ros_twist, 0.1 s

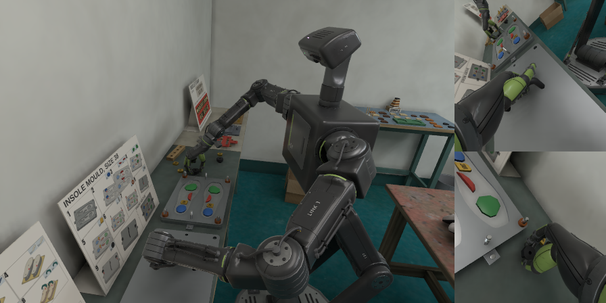R 430 -380 22, -1 -1 -100, 98 21 -1, 27, tips 15 22 124, 24 62 126, 6 66 125, -9 40 66, -21 39 60. L 467 190 3, -1 0 -100, 21 98 0, 0, tips 65 -95 79, 22 -54 83, 5 -54 84, -12 -50 82, -29 -54 83. Base. Camera 417 799 699, -10 -89 -44, -99 9 5

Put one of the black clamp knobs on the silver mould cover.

right_twist: {linear: {x: 0.000, y: 0.000, z: 0.000}, angular: {x: 0.00, y: 0.00, z: 0.00}}
right_gripper: {position: 0.009}
right_thumb: {thumb_x: 0.018, thumb_y: 0.137, thumb_z: -0.065}
right_index: {index_x: -0.012, index_y: -0.060, index_z: -0.024}
right_middle: {middle_x: -0.010, middle_y: -0.058, middle_z: -0.022}
right_ring: {ring_x: 0.000, ring_y: 0.000, ring_z: 0.000}
right_little: {little_x: 0.000, little_y: 0.000, little_z: 0.000}
left_twist: {linear: {x: -0.001, y: -0.005, z: 0.009}, angular: {x: 0.00, y: 0.00, z: 0.00}}
left_gripper: {position: 0.000}
left_thumb: {thumb_x: 0.000, thumb_y: 0.000, thumb_z: 0.000}
left_index: {index_x: 0.000, index_y: 0.000, index_z: 0.000}
left_middle: {middle_x: 0.000, middle_y: 0.017, middle_z: -0.018}
left_ring: {ring_x: 0.000, ring_y: 0.005, ring_z: -0.011}
left_little: {little_x: 0.000, little_y: 0.000, little_z: 0.000}
cmd_vel: {linear: {x: 0.000, y: 0.000}, angular: {z: 0.00}}
